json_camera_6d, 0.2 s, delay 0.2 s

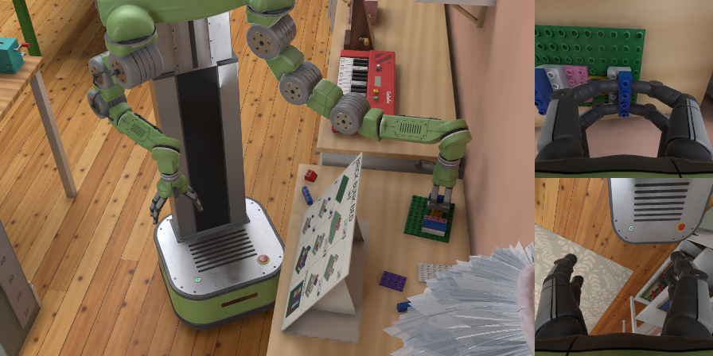R -290 104 2052, 2 73 68, 93 -26 25, 126, tips 18 -74 147, 18 74 147, -18 74 147, -18 -74 147. L 511 66 1911, 2 73 68, 31 -65 69, 11, tips 18 15 130, 18 -13 129, -18 -13 130, -18 14 130. Base. Camera 2109, -2 -73 -68
{"right": {"position": [-0.290, 0.104, 2.052], "rotation": [-0.358, -0.628, 0.691, 0.933, -0.257, 0.251], "gripper": 0.126, "thumb": [0.018, -0.074, 0.147], "index": [0.018, 0.074, 0.147], "middle": [-0.018, 0.074, 0.147], "ring": [-0.018, -0.074, 0.147]}, "left": {"position": [0.511, 0.066, 1.911], "rotation": [-0.950, -0.197, 0.241, 0.311, -0.651, 0.692], "gripper": 0.011, "thumb": [0.018, 0.015, 0.130], "index": [0.018, -0.013, 0.129], "middle": [-0.018, -0.013, 0.130], "ring": [-0.018, 0.014, 0.130]}, "base": [0.000, 0.000, 0.000]}

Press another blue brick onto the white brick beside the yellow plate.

{"right": {"position": [-0.290, 0.104, 2.052], "rotation": [-0.358, -0.628, 0.691, 0.933, -0.257, 0.251], "gripper": 0.126, "thumb": [0.018, -0.074, 0.147], "index": [0.018, 0.074, 0.147], "middle": [-0.018, 0.074, 0.147], "ring": [-0.018, -0.074, 0.147]}, "left": {"position": [0.511, 0.067, 1.912], "rotation": [-0.950, -0.200, 0.241, 0.313, -0.651, 0.691], "gripper": 0.017, "thumb": [0.018, 0.018, 0.130], "index": [0.018, -0.015, 0.129], "middle": [-0.018, -0.015, 0.130], "ring": [-0.018, 0.016, 0.130]}, "base": [0.000, 0.000, 0.000]}
